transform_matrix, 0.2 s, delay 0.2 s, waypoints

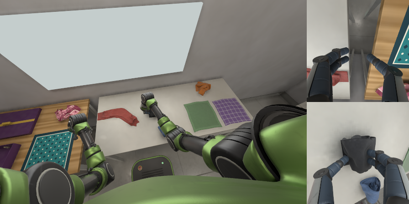R 546 -81 844, 4 -41 -91, 10 -91 41, 44, tips 0 -31 146, 12 30 147, -12 30 147. L 439 455 882, 0 0 -100, 3 100 0, 42, tips 0 30 145, 12 -29 147, -12 -29 147. Base. Head -11 57. Camera 102 -12 1700, 53 -10 -84, -19 -98 0
right matrix: 0.994 0.099 0.044 0.546 0.108 -0.907 -0.407 -0.081 0.000 0.409 -0.912 0.844; gripper: 0.044; thumb: 0.000 -0.031 0.146; index: 0.012 0.030 0.147; middle: -0.012 0.030 0.147
left matrix: -0.999 0.033 0.002 0.439 0.033 0.999 0.002 0.455 -0.002 0.002 -1.000 0.882; gripper: 0.042; thumb: 0.000 0.030 0.145; index: 0.012 -0.029 0.147; middle: -0.012 -0.029 0.147
base: 0.000 0.000 0.000
head: -0.188 0.996

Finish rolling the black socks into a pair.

right matrix: 0.994 0.106 0.024 0.547 0.108 -0.962 -0.250 -0.076 -0.004 0.251 -0.968 0.859; gripper: 0.045; index: 0.012 0.031 0.147; middle: -0.012 0.031 0.147
left matrix: -1.000 0.031 0.003 0.439 0.031 1.000 -0.003 0.455 -0.003 -0.003 -1.000 0.883
